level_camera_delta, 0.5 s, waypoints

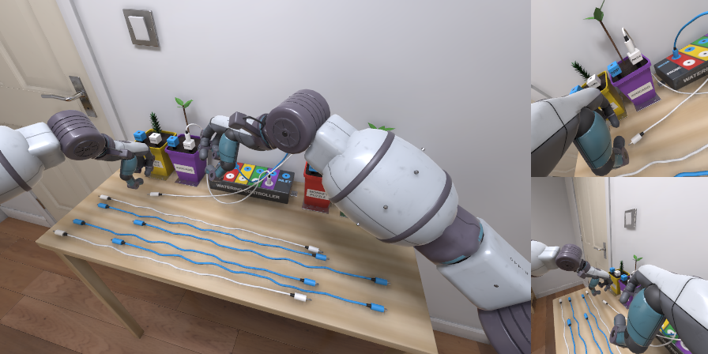R -126 343 436, -55 83 -9, -40 -16 90, 13, tips 24 35 133, 26 82 135, 9 54 93. L -365 509 577, 0 100 0, -14 -1 -99, 10, tips 24 -37 133, 26 -79 135, 9 -54 93. Base. Camera 578, 1 65 76, 100 -2 0

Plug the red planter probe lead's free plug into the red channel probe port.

R486497507499500503501t500500500i499500500m500500499 L503533503501498500501t500501500i500500500m500500500 B500500500
